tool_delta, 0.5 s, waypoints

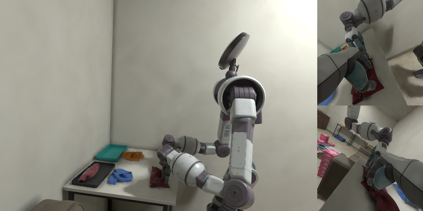R 95 662 1424, -6 90 -43, -14 -44 -89, 0, tips 21 54 151, 30 67 154, 6 64 152. L 90 668 1315, 0 100 4, 2 4 -100, 48, tips 21 -24 153, 30 -92 155, 6 -92 154. Base. Camera 704, 1 14 99, 100 -6 0

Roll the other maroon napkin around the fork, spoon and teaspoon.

R500500500t502511496i499490496m500499500 L500501517500500500499t500500500i500500500m500500500 B500500500
